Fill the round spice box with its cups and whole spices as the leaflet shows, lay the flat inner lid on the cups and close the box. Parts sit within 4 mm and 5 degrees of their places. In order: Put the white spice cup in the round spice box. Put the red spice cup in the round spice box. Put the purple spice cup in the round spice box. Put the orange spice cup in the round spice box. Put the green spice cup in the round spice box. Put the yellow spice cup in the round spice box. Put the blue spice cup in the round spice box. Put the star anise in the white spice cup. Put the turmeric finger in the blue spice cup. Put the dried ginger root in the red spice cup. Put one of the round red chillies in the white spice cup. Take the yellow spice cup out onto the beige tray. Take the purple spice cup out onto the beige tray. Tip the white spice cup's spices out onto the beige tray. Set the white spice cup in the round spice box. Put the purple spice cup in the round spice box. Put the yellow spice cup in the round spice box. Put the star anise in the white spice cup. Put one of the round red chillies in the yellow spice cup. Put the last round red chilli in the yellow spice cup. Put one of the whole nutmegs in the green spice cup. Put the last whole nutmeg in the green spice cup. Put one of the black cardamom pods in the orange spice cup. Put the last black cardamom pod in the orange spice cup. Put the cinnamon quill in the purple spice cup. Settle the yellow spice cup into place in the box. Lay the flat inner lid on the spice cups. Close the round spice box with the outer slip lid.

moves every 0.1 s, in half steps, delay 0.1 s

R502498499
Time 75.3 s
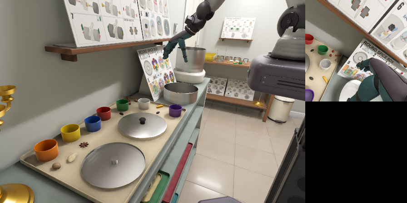C524 R529533467500600500417500556096t515488623i521606624m504606625r487607622l472604602e597411423

B501505506
B503516521
B504530539
B505538549
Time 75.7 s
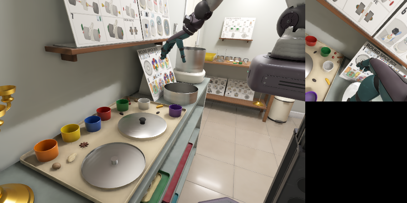C524 R524533461500600500415500553096t515488623i521606624m504606625r487607622l472604602e595411421

B505536546
B504525533
hold
hold
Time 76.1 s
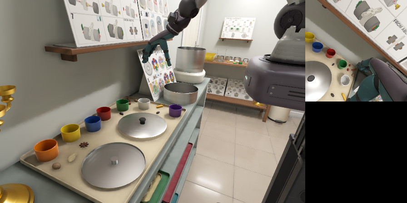C524 R505533437500600501409500542096t515488623i521606624m504606625r487607622l472604602e581411407

hold
hold
hold
hold
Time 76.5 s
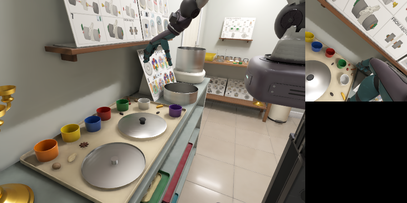C524 R507533439500600500410500543096t515488623i521606624m504606625r487607622l472604602e581411407

hold
hold
hold
Rm500497500
Ri498500500m500480498r500487501l500497502
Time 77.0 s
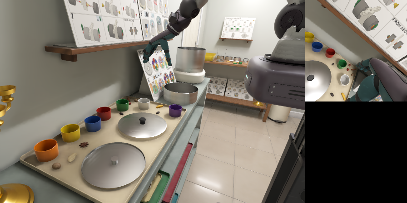C524 R507533439500600500410500543096t515488623i521606624m504606625r487607622l472604602e581411407

Ri496500500m500453483r500460494l502476507
Ri495500500m502444459r502439468l506444494
Rm502459454r503448451l507438465
Ri498500500m502483466r502474452l505460454
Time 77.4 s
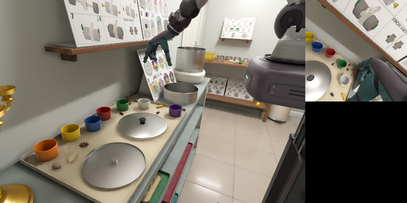C524 R507533439500600500410500543076t515488623i517605624m505552598r488554605l475563606e581411407

Rr501494473l502489463
Rr500500490l500500487
Rt500502501i499498501r500500497l500501494
R499510503t500512501i499489501e473502488
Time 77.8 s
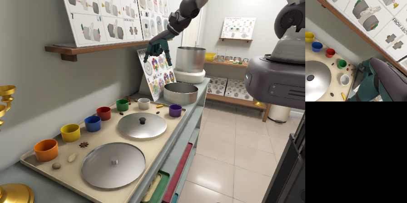C524 R507533439500600500410500543072t515488623i516605624m506543575r490540567l479538562e581411407

R493524510i500488501e444508480
R488536517t500513501i500489500e425514482
R480556527t500506501i500496501m500500499r500500499
R472578539t500495498i500500501r500501500
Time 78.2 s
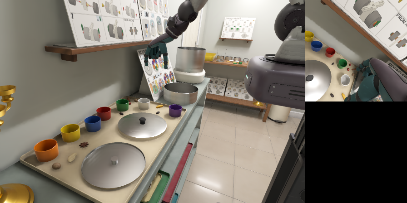C524 R505537440500600500410500543051t515502625i515592625m506543575r490540566l478539559e574412405

R467600548t500501499i500499500
R464610554t500500499r500500501
R464612554t500504500
R464612552t500513500i500489500m500500499r500500499l501501499
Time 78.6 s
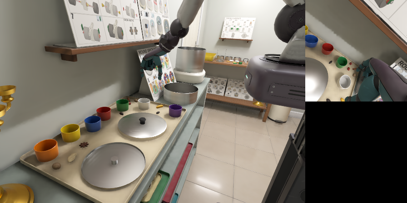C524 R499553448500600499410501543050t515501624i515590626m506543574r490540566l478539559e556422409

R468600546t500501500i499500500m501500500r500500499l501500500
R474582539t500499500i500502500m500500501r501500500
R483554525m500500501r500500501l500500501
hold
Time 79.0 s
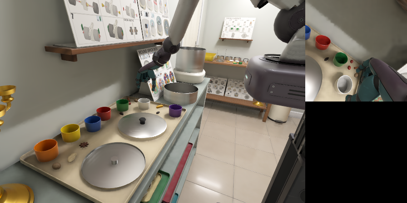C524 R494569455501600500410501543047t515504625i515589626m506543574r490540566l479539559e543436416

hold
hold
R502500499
hold
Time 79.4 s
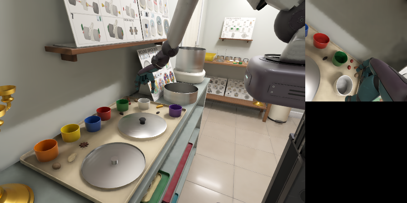C524 R493571457500600500410500543049t515503625i515590626m506543574r490540566l479539560e541440418

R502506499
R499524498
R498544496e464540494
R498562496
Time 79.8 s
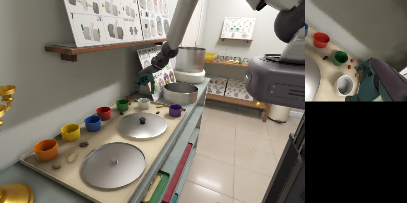C524 R493573456500600500410500543049t515503625i515590626m506543574r490540566l479539560e540441418

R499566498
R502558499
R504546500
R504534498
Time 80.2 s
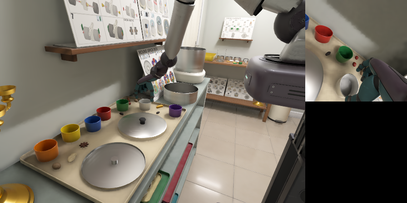C524 R493584456500600500410500543049t515503625i515590626m506543574r490540566l479539560e533450418

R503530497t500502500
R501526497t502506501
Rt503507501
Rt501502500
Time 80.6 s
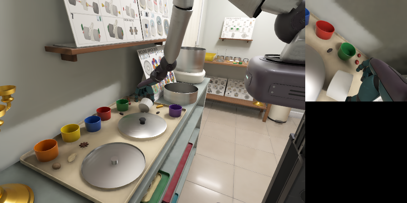C524 R493588456501600500410501543049t515503624i515590626m506543574r490540566l479539560e531454418

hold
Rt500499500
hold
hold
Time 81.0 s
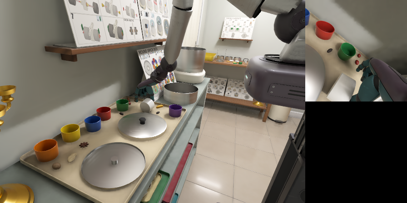C524 R493588456500600500410500543049t515503624i515590626m506543574r490540566l479539560e531454418

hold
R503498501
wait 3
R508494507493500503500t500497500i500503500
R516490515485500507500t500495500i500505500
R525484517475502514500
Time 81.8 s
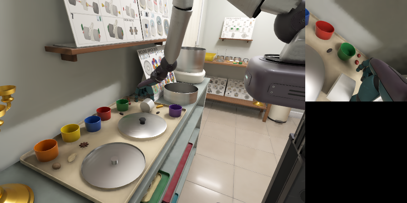C524 R493588456500600499410500543049t515503625i515591626m506543574r490540566l479539560e532454419

R534480511468502517500
R538480500463504519500
R537480494460504519500
R532484494458504519500
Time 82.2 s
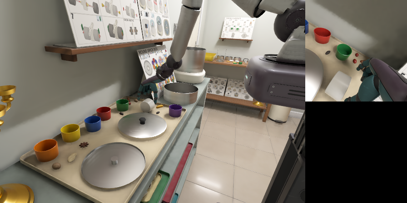C524 R497585458492598484410499544056t515498625i515595626m506543574r490540566l479539560e544452433

R524490495458504519500
R519496498459504521500
R513498500459504521500
R510500502461502520500
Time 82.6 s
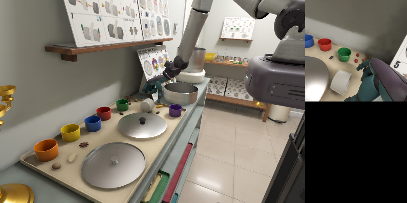C524 R501583456480591463411500546056t515498625i515595626m506543574r490540566l479539560e555455443

R508500503463502519500
R507500501470502516500
R507500501478502510500
R504498498487502506500
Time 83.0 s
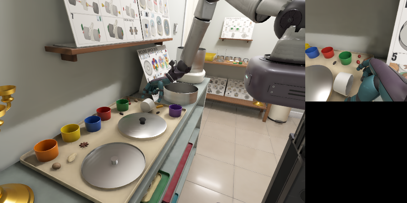C524 R502583456470578445412500548056t515498625i515595626m506543574r490540566l479539560e559462449

hold
hold
hold
hold
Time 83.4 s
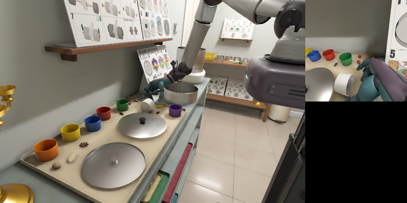C524 R502583456468574441412500548056t515498625i515595626m506543574r490540566l479539560e560464450

R502500499
R499506494
R495516485
R491522476
R490524474
R491522476
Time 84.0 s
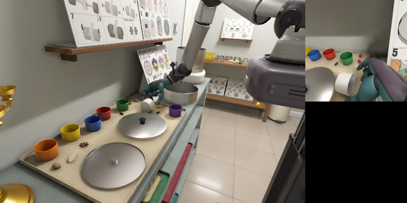C524 R501585454468574441412500548056t515498625i515595626m506543574r490540566l479539560e560465450

R493518479500502500500
R492514484
hold
hold
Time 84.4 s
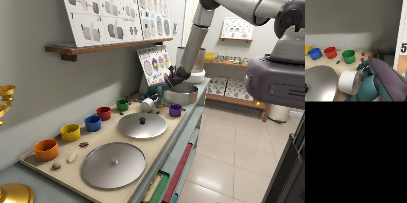C524 R499588451467574441413500549056t515498625i515595626m506543574r490540566l479539560e559468450

hold
hold
Rt500511500i500489500
hold
Rt500511500i500490500
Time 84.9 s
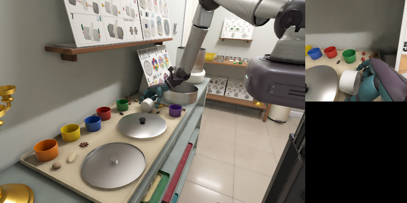C524 R499589450467574441413500549048t515503625i515590626m506543574r490540566l479539560e558468450

Rt500510500i500490500
Rt499501500i500498500r500500499
Rt500506500i501493500m500500498r500500498l500500498
Rt500512499i501488499m500500497r500500497l501500497
Rt501514499i501487499m500500497r500500497
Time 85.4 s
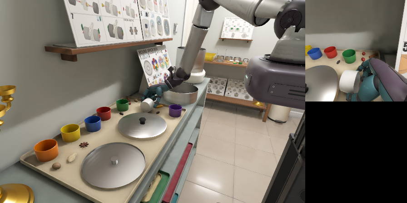C524 R499589450467574441413500549039t515509625i515583626m506543574r490540566l479539559e558468450

R504490500503500501500t501515498i501486498m500500497r500500497l501501497
R505474502505500497500i501485498m500500497r500500497
R513462509513500494500m500500497r500500497l500500498
R520460515523498487500t501515499m500500497r500500497l500500498
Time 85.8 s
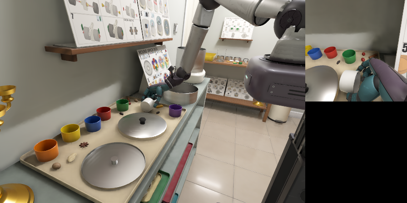C524 R499587451467575442413500549037t515511624i515582625m506544570r490540562l479540556e559467450

R528464522532498483500
R531468525537498481500m500500497r500501497l500501498
R535470528539498480500
R536472530540498477500m500500497r500501498l500501498
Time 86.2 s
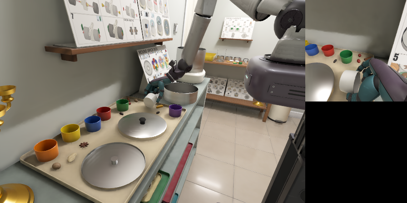C524 R503582454474585454412500548037t515511624i515582625m506544567r490540559l479540553e558456445

R536472530540498477500
R537472532540498477500m500501498r500501498
R539472532541498479500
R542470533539498480500
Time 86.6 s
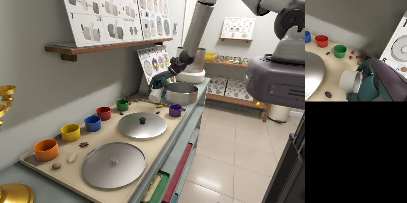C524 R509578460486596475412500547037t515511624i515582625m506544564r490541557l478541552e557446439

R543470535539498480500
R544468537541498479500
R545466541541498479500
R548466542541498479500
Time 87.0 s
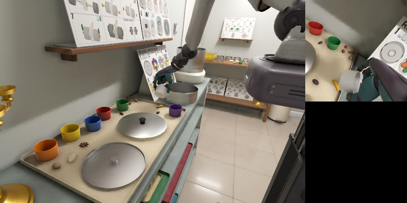C524 R517573467498600496411500547037t515511624i515582625m506545563r490542556l478541551e553440430

R551468544541498479500
R552472546541498479500
R553476548541498479500
R557484551541498479500
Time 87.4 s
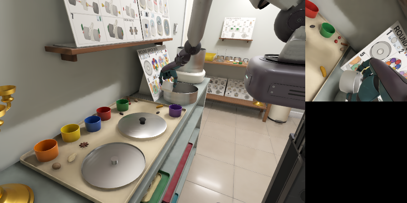C524 R525568475510598519411500545037t515511624i515582625m506545563r490542556l478541551e546437420

R558490555542498481500
R561498555542498481500
R562506557542498481500
R563512559542498481500
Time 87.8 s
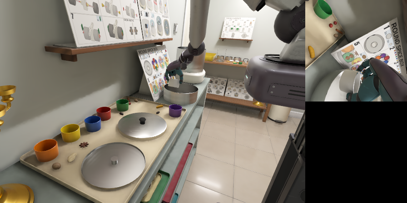C524 R535566485520589540410500544037t515511624i515582625m506545563r490542556l478541551e536443413

R559514556540498481500
R551512549534498484500
R537510533525498488500
hold
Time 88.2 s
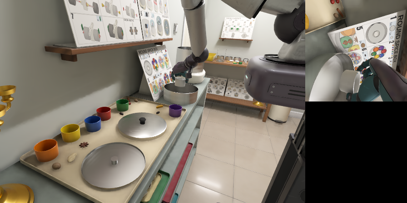C524 R544568495528576559410500543037t515511624i515582625m506545563r490542556l478541551e526457411

R510502508
hold
hold
hold
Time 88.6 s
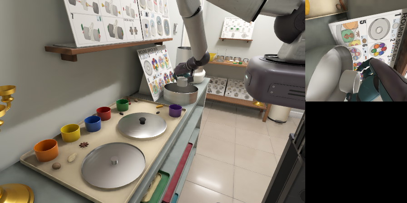C524 R547569497530571564410500543037t515511624i515582625m506545563r490542556l478541551e524462411

hold
hold
R503500497
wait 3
R497518499
R494538501
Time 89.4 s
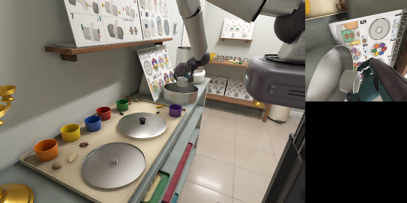C524 R547569497530571563410500543037t515511624i515582625m506545563r490542556l478541551e523462411

R493556499
R494562501
R500562500
R500558500
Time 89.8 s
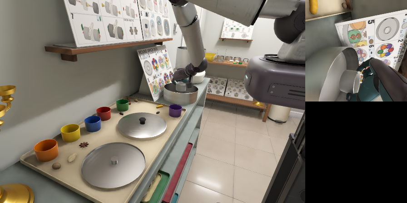C524 R546577497530571563410500543037t515511624i515582625m506545563r490542556l478541551e522469412

R502552499e492556506
R502544499e492548502
R502536499
R502526499
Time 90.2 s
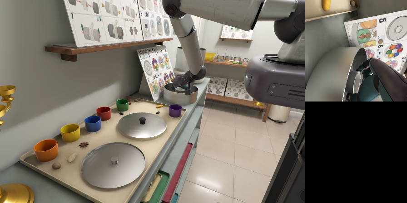C524 R546586497530571563410500543037t515511624i515582625m506545563r490542556l478541551e520478413

R502516499
hold
hold
hold
Rt501508500i500493500
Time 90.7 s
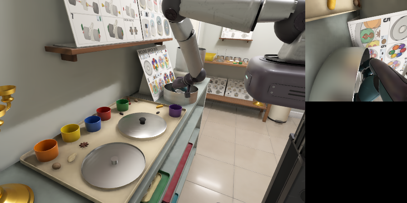C524 R546589497530571564410500543038t515510624i514582625m506545563r490542556l478541551e520481414

Rt501500500i501500500
Rt500498500i500502500
Rt500496500i500504500
Rt500490500i500511500m500499503r500499502l500500502
Rm500500506r500499506l500499504
Rt501494500m500498507r500500505l500499503
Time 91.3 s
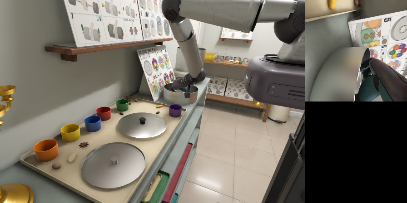C524 R546589497530571563410500543049t514503625i514590626m506544565r490541557l478541552e520482414

Rt501499500m500500506r500499503l501499505
R502488499498500501500m500500505r500500502l501499504
R502470499495500503500r500500502l501499504
R502456499485500507500m500500502r500500502l500500502
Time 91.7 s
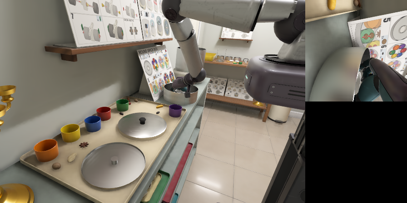C524 R546588497530572563410500543054t515500625i515594625m506543572r490541562l479539558e520481414

R503452501473500513500m500500501r500500502l500500501
R504456500464502517500m500500501r500500502
R505460502458502519500
R505462502456500520500r500500502
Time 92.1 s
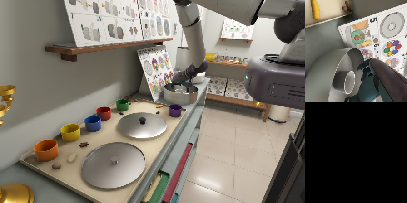C524 R546582497525582552410500543054t515500625i515594625m506544574r490541565l479539559e526468420

R503462503456500520500
R504462500456500520500
R504460500456500520500
R505460502459500521500e595448544
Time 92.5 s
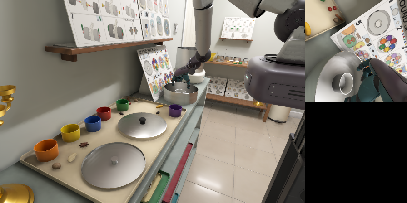C524 R546576496515594530410500543054t515500625i515594625m506544574r490541566l479539559e543452431

R505458502459500521500e580464535
R505462502460500519500e561478527
R504468500466500516500
R504478498474500510500
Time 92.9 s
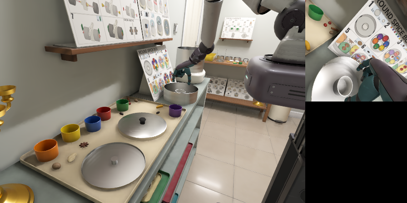C524 R546570496504600509410500543054t515500625i515594625m506544574r490541566l479539559e557445437

hold
hold
hold
hold
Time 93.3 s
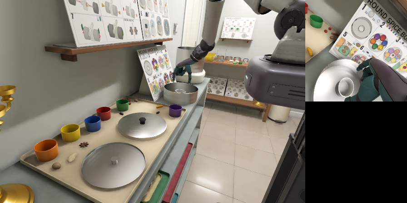C524 R546568496500600500410500543054t515500625i515594625m506544574r490541566l479539559e560444439

hold
R482500480499506503500t500503500i501496500
R461502459499512503500t500517501i501483501m500500498r500500498l500500499
R433504432497518503500t500506501i501494501m500500499r500499500l501500500
R415504416496524502500t501519499i501482499m500500498r500500498l500500498
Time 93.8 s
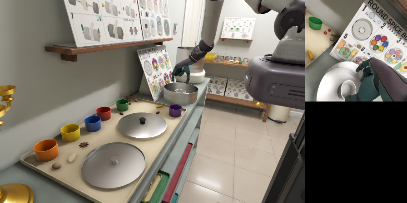C524 R542569492499600499412500547041t515508625i515584626m506544573r490541565l479539559e559443438

R403506406495526503500t500493499i500508499m500500501r500500501l500500501
R398506404495528503500i499508499
R397510402495528503500
R395510406497530503500
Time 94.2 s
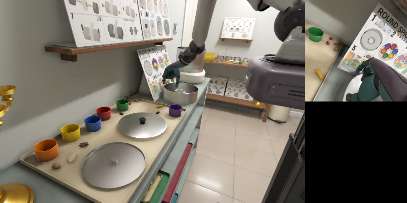C524 R526570478497600497420500559045t515506625i515588626m506544574r491540566l479539559e552440429

R394512408497530503500e417506406
R393512411497530503500e415514398
R390512414495530504500e416520391
R389512417495530504500
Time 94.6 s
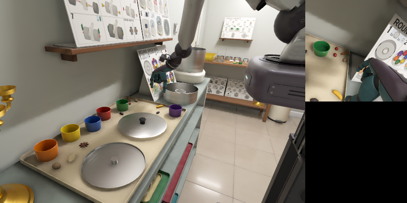C524 R508572463495600495431500572049t515503624i515590625m506544574r490540566l479539560e539440415

R387512418495530504500
R387512418498530505500
R387512418498530505500
R387510418498530505500
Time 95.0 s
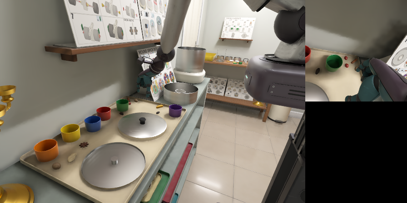C524 R489574450491599494444500583049t515503624i515590625m506544574r490540566l479539560e527444397

R386510421498532505500
R386510421498532505500
R385508419499532507500
R390508419499530507500
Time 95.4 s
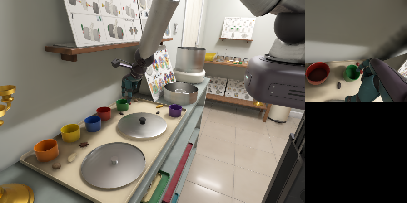C524 R470576437488599494460500592049t515503624i515590625m506544574r490540566l479539560e519453374

R403506428498526505500
R425504442498520505500
R454502466
R479500483499506503500
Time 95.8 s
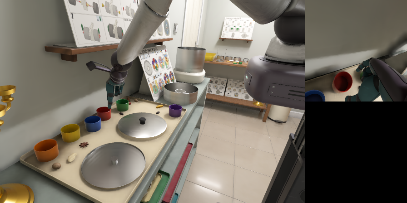C524 R454577426484599495473500596049t515503624i515590625m506544574r490540566l479539560e517465356

hold
hold
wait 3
R503498503
R504498505
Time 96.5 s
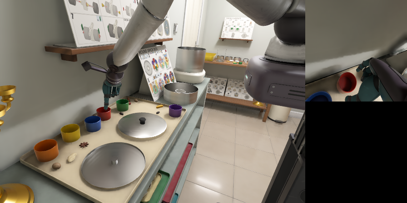C524 R452577425483598495475500597049t515503624i515590625m506544574r490540566l479539560e516468354

hold
hold
hold
hold
R495516503
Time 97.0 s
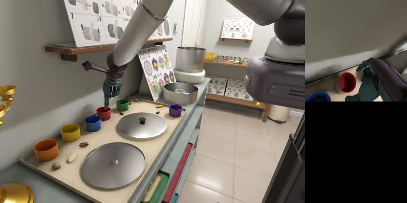C524 R452577425483598495475500597049t515503624i515590625m506544574r490540566l479539560e516468354

R488532503
R488544503
R492542502
R498536501
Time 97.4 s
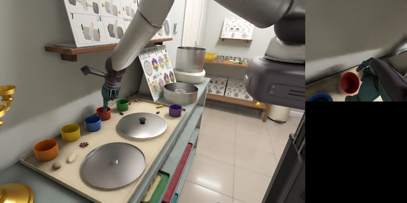C524 R450582426483599495475500597049t515503624i515590625m506544574r490540566l479539560e515472355

R503528501
R503518501
hold
hold
